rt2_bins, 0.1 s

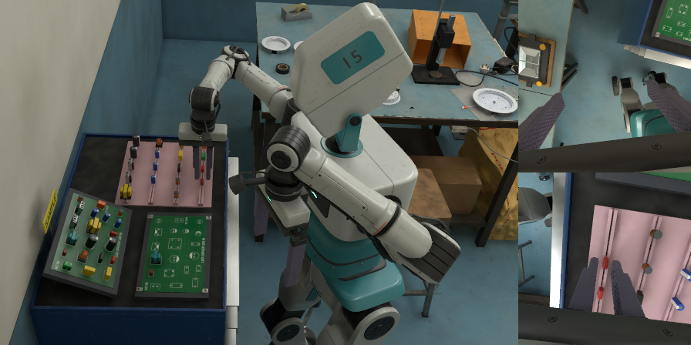R 309 -305 45, 0 0 -100, 93 -37 0, 21. L 364 259 321, 0 0 -100, 0 -100 0, 128. Base. Camera 763 949 1202, -34 -68 -65, -91 40 7

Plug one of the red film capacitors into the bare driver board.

0 128 128 128 129 128 126 214 128 128 128 128 128 128 0 128 128 128
